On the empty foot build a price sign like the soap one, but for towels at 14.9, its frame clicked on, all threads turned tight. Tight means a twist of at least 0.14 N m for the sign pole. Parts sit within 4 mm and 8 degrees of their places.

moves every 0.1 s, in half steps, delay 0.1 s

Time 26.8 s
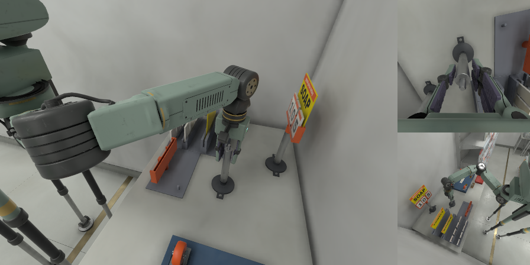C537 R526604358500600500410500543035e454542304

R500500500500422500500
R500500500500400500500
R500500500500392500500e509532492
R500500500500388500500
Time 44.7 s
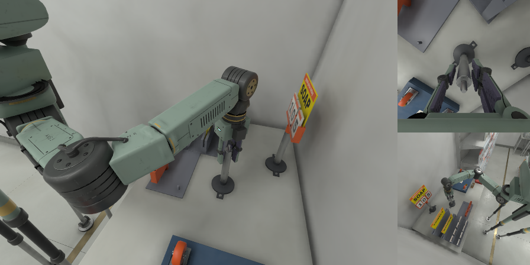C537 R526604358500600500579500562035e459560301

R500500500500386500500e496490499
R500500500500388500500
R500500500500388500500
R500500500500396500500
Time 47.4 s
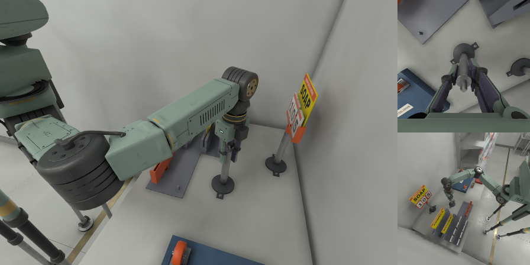C537 R526605358500600499585500553024e458555301

R499500504502596501500
R499500504500610500500
R499500504500616500500
R499500504500616500500
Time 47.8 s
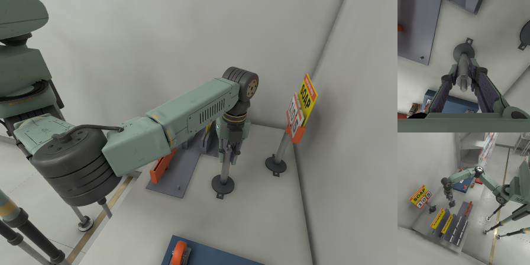C537 R526605358500600499599500489024e457552301

R499500502500614500500
R499500504500614500500
R497500503500616500500
R497500503500618500500
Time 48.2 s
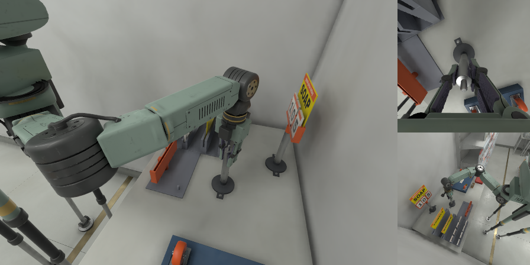C537 R527605358500600500561500421024e456547302

R497500503500612500500e499494502
R497500503500586500500
R497500503500558500500
R500500500500500500500
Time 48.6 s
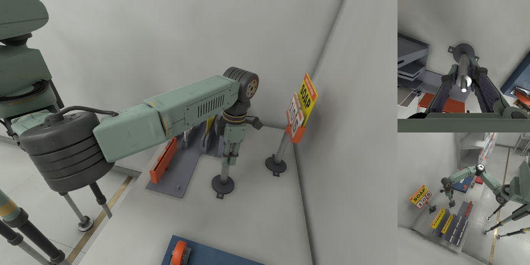C537 R527605358500600500495500400024e455546302

hold
hold
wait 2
R499500502500502500492
R500498500500510500500
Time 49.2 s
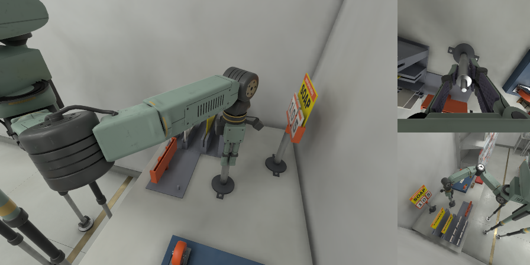C537 R527605358500600500503500400024e455546302

R500498500500520500500
R500498500500526500500
R500498500500528500500
R500498500500528500500
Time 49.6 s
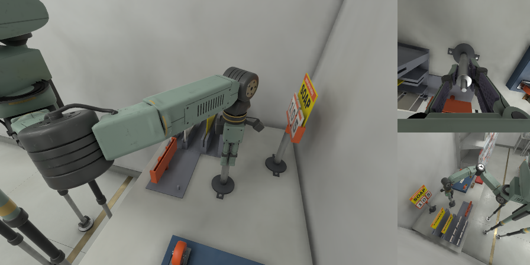C537 R527605358500600500490500401024e455545303

R499498502500526500500
R499498502500518500500
hold
hold
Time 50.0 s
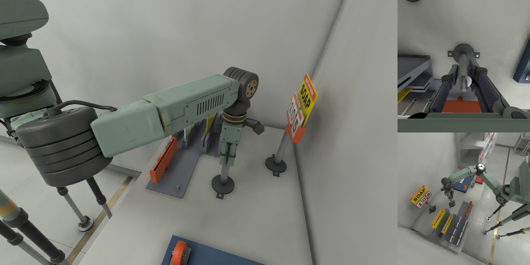C537 R527605358500600500476500403024e455544303

R500498500500500500518
hold
hold
hold
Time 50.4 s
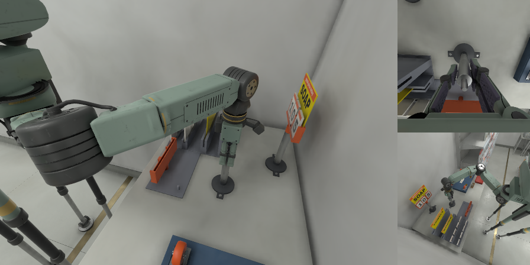C537 R527604358500600500476500403039e455544303

hold
hold
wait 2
R500488500500496500506
R500470500500490500500
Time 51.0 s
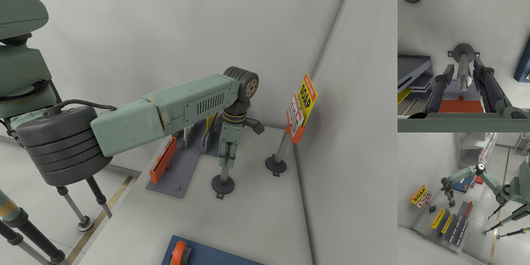C537 R527603358500600500477500403043e455544303

R500444500500482500500
R498424499500476500500
R493424502500470500500
R485438506500466500500
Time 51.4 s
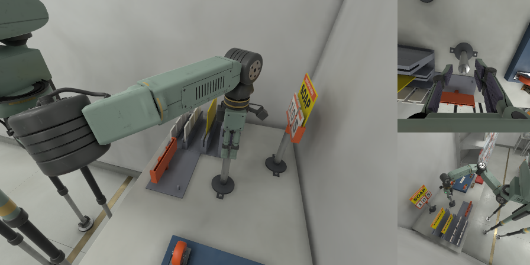C537 R526590358501600500492500400048e454539305

R466462512500456500500
R448482516500446500500
R430496521499438502500
R422502524499432502500
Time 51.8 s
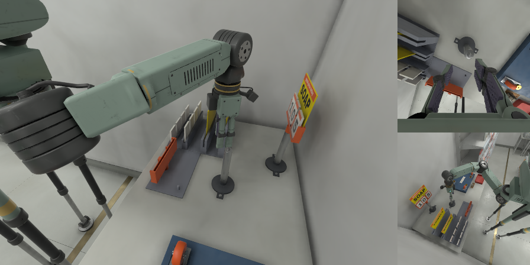C537 R514585362501600500534499406048e450538301

R417506527499430502500
R417508527501430503500
R413516527501430503500
R410528529501430503500
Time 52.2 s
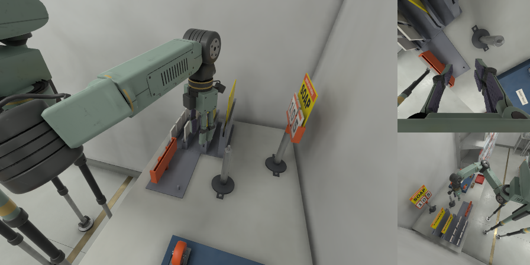C537 R499587367501600500571499429048e446541295

R408546530501438503500
R410558529501448503500
R417568527500462500500
R431568523500472500500
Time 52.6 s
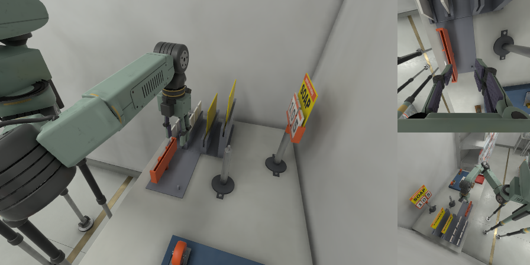C537 R481597372501600500592499461048e444548291

R447556518501482503500
R465540511501488503500
R478524508
R488512504500496500500
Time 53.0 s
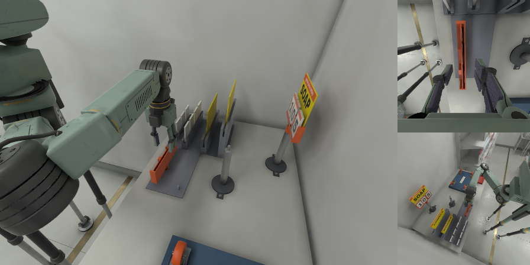C537 R473607375500600500596500471048e444552289

R495504503
hold
hold
hold
R501514498500500500490
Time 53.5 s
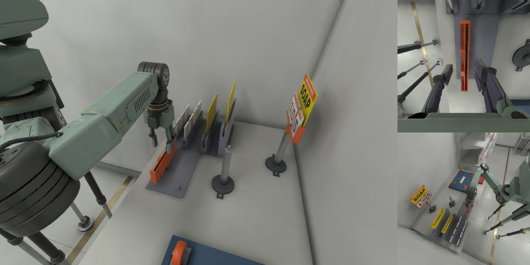C537 R472607376500600500596500471048e445552289

R501530498
R501548498e507528498
R500560500501500503500
R500554500
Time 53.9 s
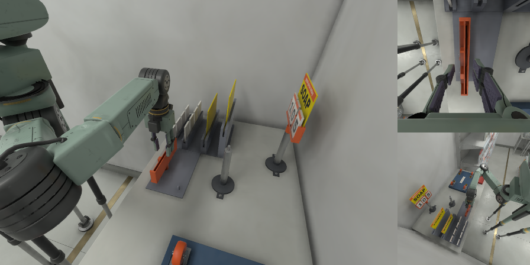C537 R472614375500600500596500472038e446557289

R501538498
R500518500
R500508500
hold
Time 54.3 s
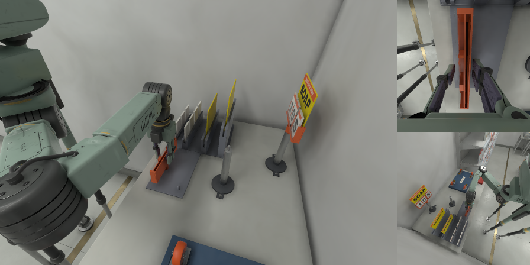C537 R472621375499600501596501471038e446560288

R500500500500500500477
hold
hold
hold
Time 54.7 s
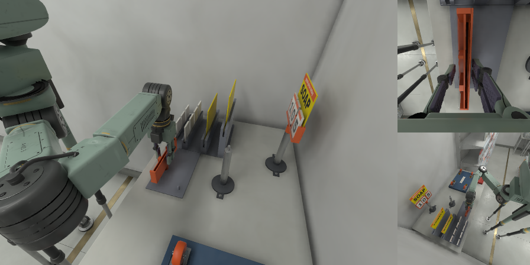C537 R472622375499600501596501471025e446560288

hold
hold
hold
hold
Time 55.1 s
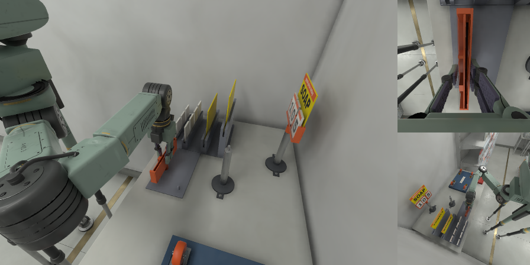C537 R472622375499600501596501471023e446560288

hold
hold
R500488500
R500472500
R500454500
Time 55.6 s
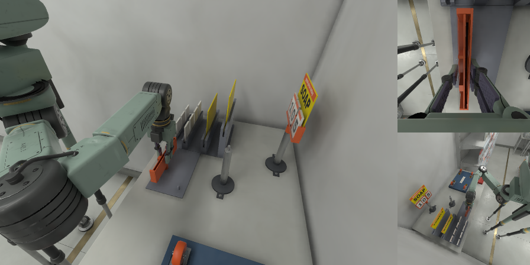C537 R472618375499600501596501471023e446558288

R502438501
R508420496
R517406493
R534404488
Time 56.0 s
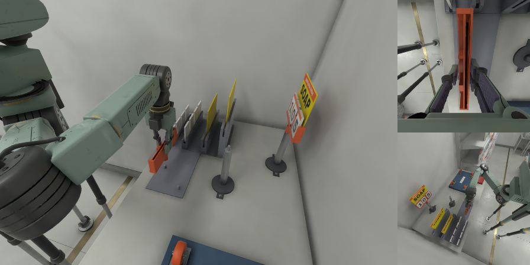C537 R474604375499600501596501471023e444551289

R554410484
R571424478
R583432473
R585442472499498497500
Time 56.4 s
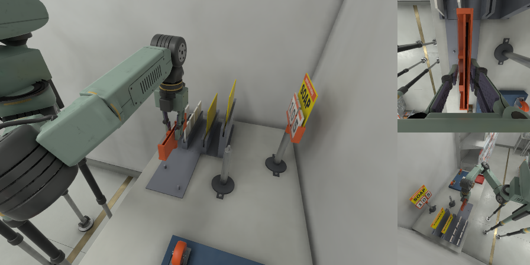C537 R490585369499600501596502472023e445546293

R589442473
R589446473
R592446470
R592454470
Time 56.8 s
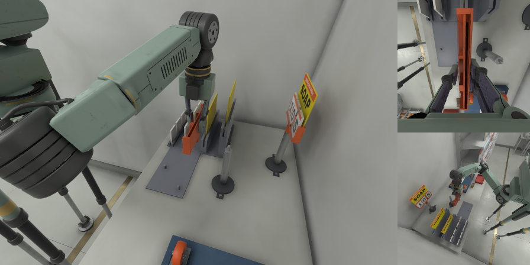C537 R506575364499600501596501472023e450542299

R594464471
R587478474
R575492479
R554508484
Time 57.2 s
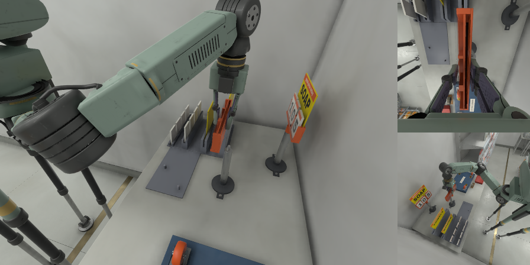C537 R523569359499600501596501472023e457541307

R530520491
R512522496
R504514499
hold
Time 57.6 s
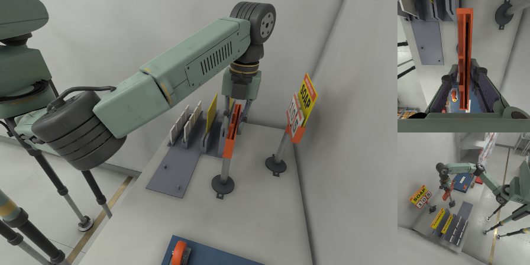C537 R527573358500600500596500472023e458542308

hold
hold
R498504499500502500500
R498510499
R498516499
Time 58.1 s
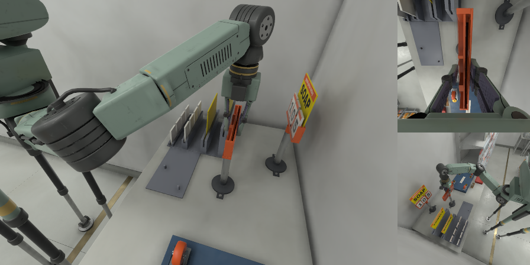C537 R527575358500600500596500471023e458543308

R500518500
R500518500
R500520500
R500522500
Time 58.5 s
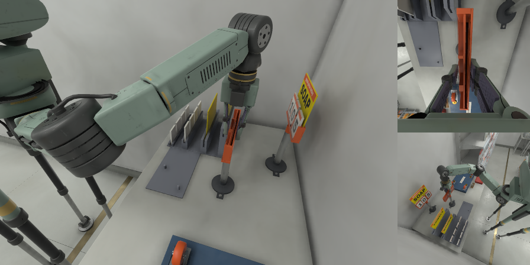C537 R527578358500600500596500471023e458545306

R500522500
R500522500
R500528500
R502534501
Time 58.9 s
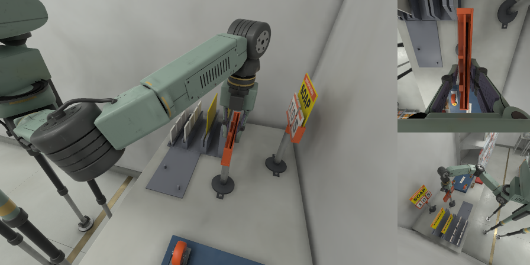C537 R527580358500600500596500471023e458546306

R502536501
R502538501
hold
hold
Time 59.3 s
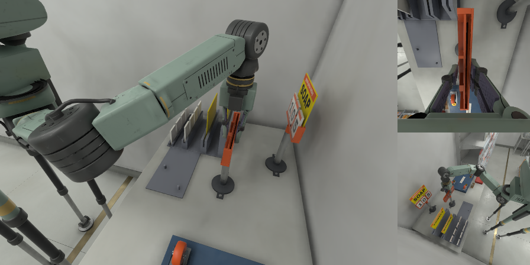C537 R527580358501600500596499471023e458546305

R502524501
R502510501
R502502501
R500496500
hold
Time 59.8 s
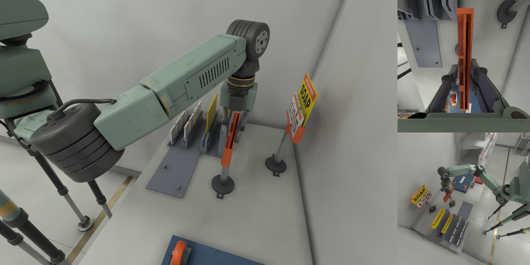C537 R527580358501600500596499471023e458546306

hold
hold
R497500501501500503515
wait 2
R500502500499500502500
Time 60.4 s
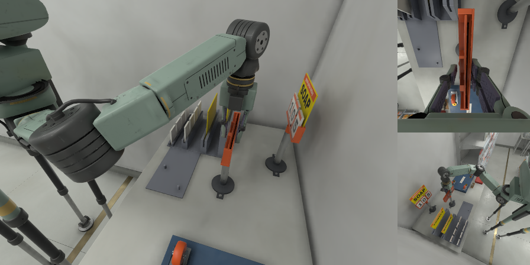C537 R527580358500600501596500471037e458545305

hold
hold
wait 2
R500486500
R500470500
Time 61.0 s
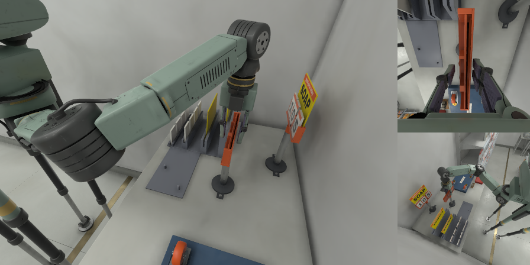C537 R527579358500600500596500471038e458545306

R499450502
R496440507500500500492
R483448520503500499500
R470466534505500497500
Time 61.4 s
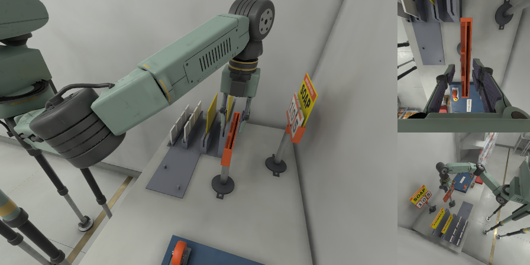C537 R525568360500600501596500471031e458540309

R450490555507500498500
R436502571509500497500
R431512586511500498500
R433514591511500498500
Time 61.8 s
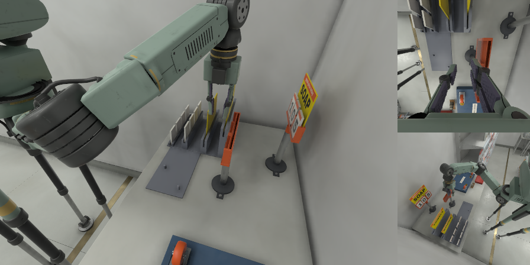C537 R514568373503600507596499471030e455539307

R443520601511500499500e516512514
R454524605509500499500
R470528608509500499500
R480530609507500498500
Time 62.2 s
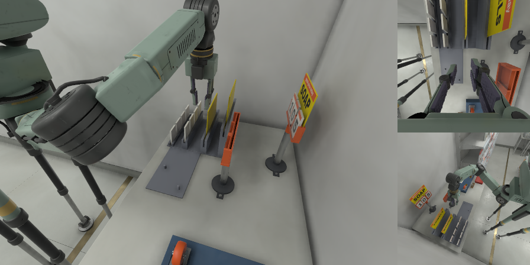C537 R504572395504599513596500471030e460541312

R488532610506500500500
R493532609506500500500
R494534610
R494534610505500497500
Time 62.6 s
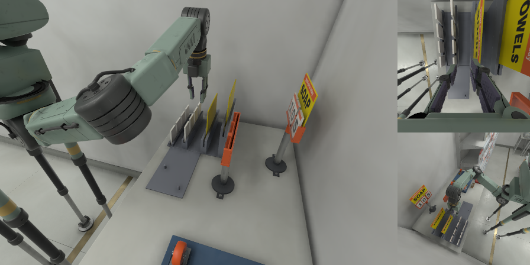C537 R502579417504599516596501471030e468541326

R493538607505500497500
R494542599507500498500
R497556579
R499568554
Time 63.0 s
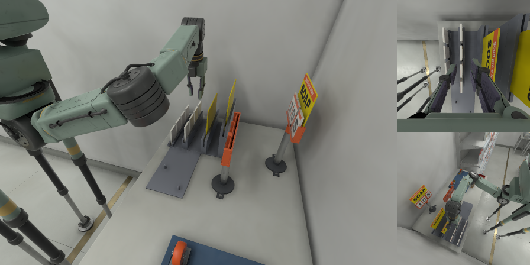C537 R500588437505598519596501471030e473544340

R501566530503500499500
R501552511
R499532502
R501520498
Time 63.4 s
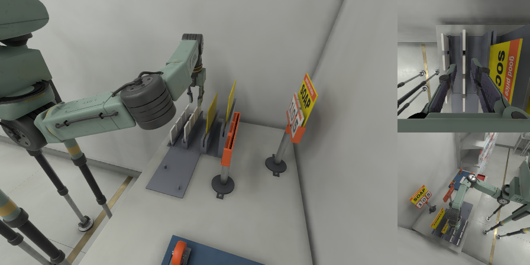C537 R500600441506598520596500471030e475549342

hold
hold
hold
R500510500500500500492
R500522500
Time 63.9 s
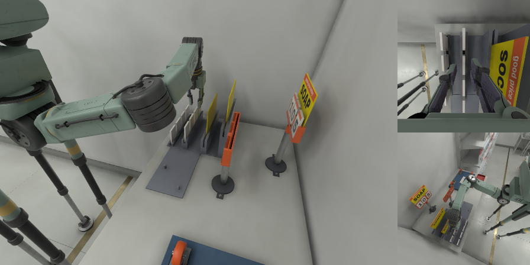C537 R500601441506598520596500471030e476549341

R500538500
R502546501501500498500
R503544499
R501530498
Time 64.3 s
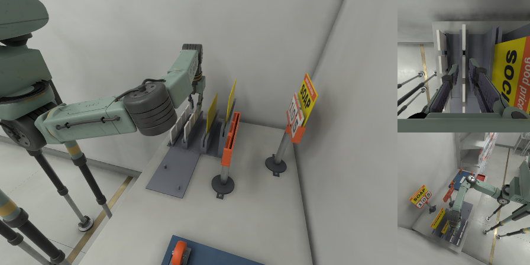C537 R501609441506598520596500471022e477553341

R500514500
R500506500
hold
R500500500500500500478
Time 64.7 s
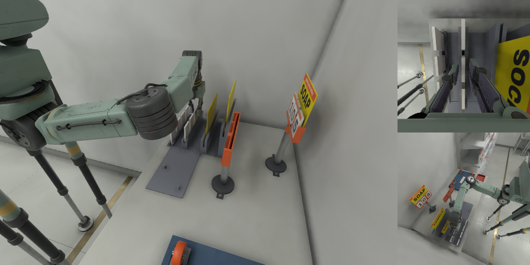C537 R501611441506598520596500471022e477554340

hold
hold
hold
hold
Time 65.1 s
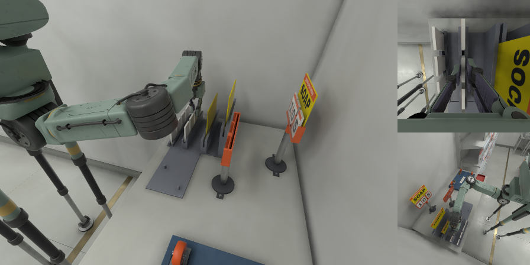C537 R501611441506598520596500471007e477554340

hold
hold
hold
hold
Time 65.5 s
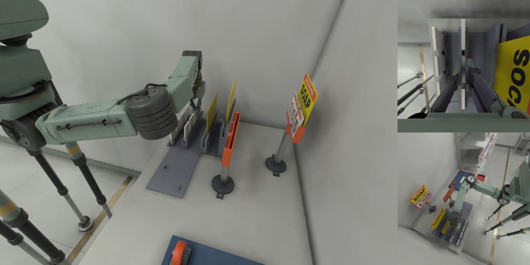C537 R501611441506598520596500471006e477554340

hold
R500486500
R500470500
R501448498
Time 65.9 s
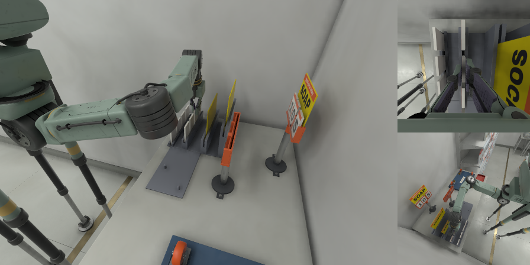C537 R501607441506598520596500471006e476553341

R499430497
R500408494
R503398484
R506404464
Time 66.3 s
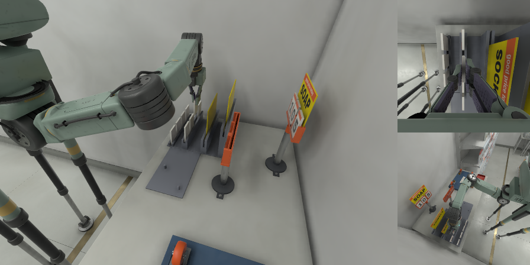C537 R501588439507598520596500471006e474545341

R508416439
R511434417
R514452403
R515462393e473502423
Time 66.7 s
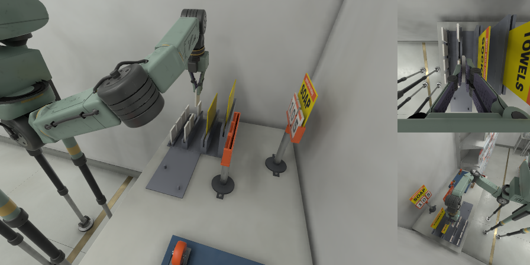C537 R503576421507598520596499471006e469540329

R515466393
R515466393
R515466393
R515466393
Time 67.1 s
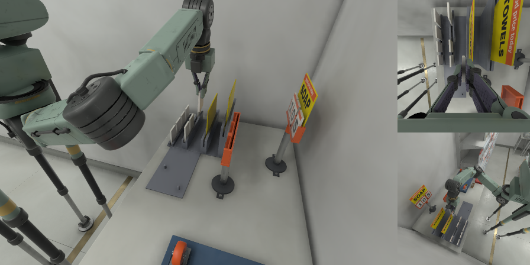C537 R506569402507598520596500471006e462541314

R515466393
R516464391
R514464395
R514466395
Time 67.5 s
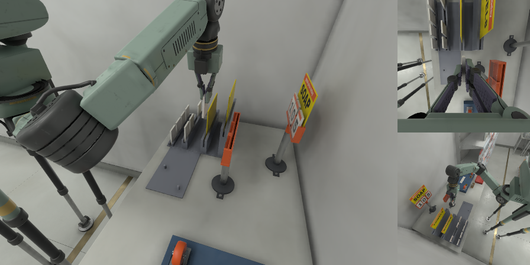C537 R509562379506598520596500471006e454541303

R516466391
R520466391
R523470394
R535480402
